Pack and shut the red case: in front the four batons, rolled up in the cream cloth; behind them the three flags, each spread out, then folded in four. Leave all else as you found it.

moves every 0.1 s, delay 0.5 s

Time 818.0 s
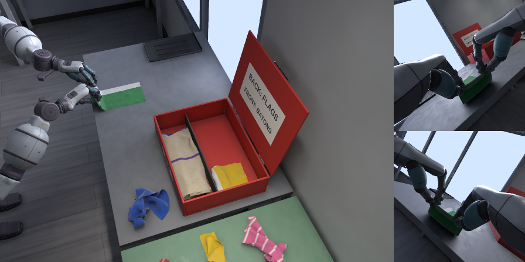C551 R380793534541579545560439553000t521546654i530565656m506564655e295800396 L371792560560579490421561504000t520453654i530435656m506437656e229753640

R540483514492499513500 L540483513498502515500e543447500
R540488515492499512500 L540488513498501515500
R540493514492499512500 L539493514498501515500
R538502514492498512500 L538502513499501515500
R538509513493499512500 L538509513499501515500
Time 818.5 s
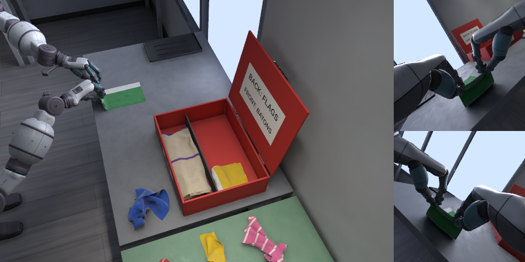C551 R389789538533586540565449556000t521546654i530565656m506564655e308792401 L380788563551585489414552504000t520452654i530435656m506437656e239743641

R535516513493499512500 L535516512498501515500e543471477
R533518512493500512500 L532517511498500515500
R529519510492500512500 L527517509498500514500
R524519509492500512500 L523517507499500514500
R520517508492500512500 L520516507499500514500
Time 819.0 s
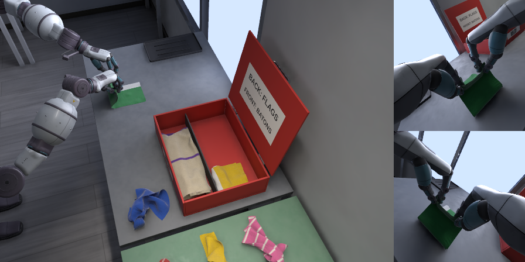C551 R407787544512595528572472563000t521546654i530565656m506564655e327777417 L399787569528595485404529505000t520452654i530435656m506437656e261722635

R518515507493500511500 L518515505499500514500
R515512505493500511500 L514512504498500514500
R511510504493500511500 L510510502498499514500e524504472
R506504502494500507500 L506505501499499509500
R502502501497501503500
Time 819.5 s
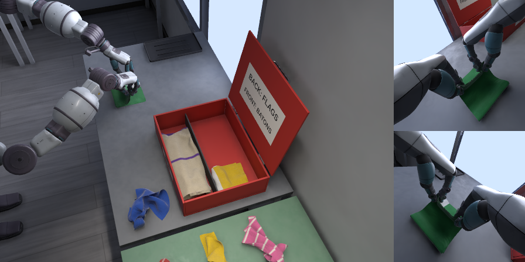C551 R420797549491598516575497566000t521546654i530565656m506564655e336767435 L411796574503598482400504505000t520452654i530434656m506437656e278717622

hold
R499499500 L499498500
hold
hold
R506505501497500503500 L505505502501500504500
